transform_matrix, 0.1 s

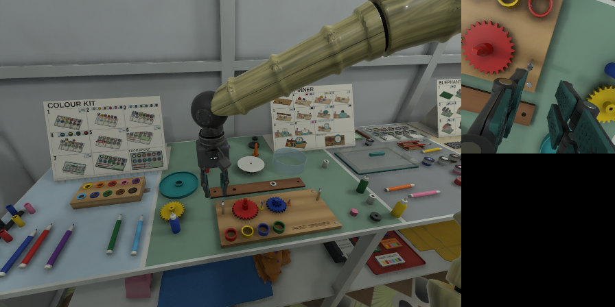R 574 -68 910, -1 -1 -100, 4 100 -1, 36. Base. Camera 137 -20 1305, 82 -18 -54, -21 -98 0
matrix: -0.999 0.044 -0.007 0.574 0.044 0.999 -0.007 -0.068 0.006 -0.007 -1.000 0.910; gripper: 0.036
base: 0.000 0.000 0.000

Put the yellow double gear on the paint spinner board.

matrix: -0.999 0.044 -0.004 0.582 0.044 0.999 0.003 -0.015 0.004 0.003 -1.000 0.910
